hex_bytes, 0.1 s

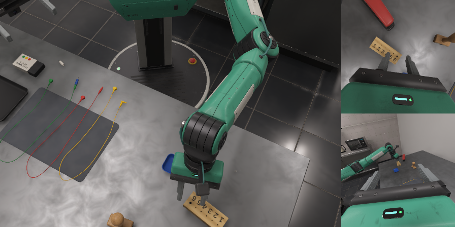R -320 533 542, 71 14 -69, -70 0 -71, 110. L 55 769 201, -8 92 -38, -98 1 22, 45. Camera 839, 0 87 49, 100 -1 0

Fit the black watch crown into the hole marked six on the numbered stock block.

8027FC8018008008000007C880A71D80D8AF80896F
